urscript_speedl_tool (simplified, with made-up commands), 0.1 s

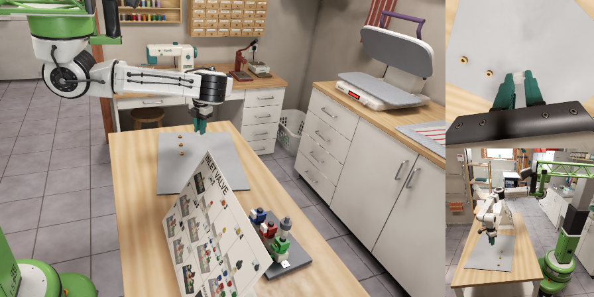R -56 649 1173, 0 100 1, 80 0 -60, 21. Base. Camera 769, 4 53 85, 100 -7 0

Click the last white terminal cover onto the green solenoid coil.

speedl(in_tool([-0.106, 0.203, -0.009, 0.01, -0.02, 0.15]), a=5)
rq_move(255)
set_base([0.000, 0.000, 0.00])
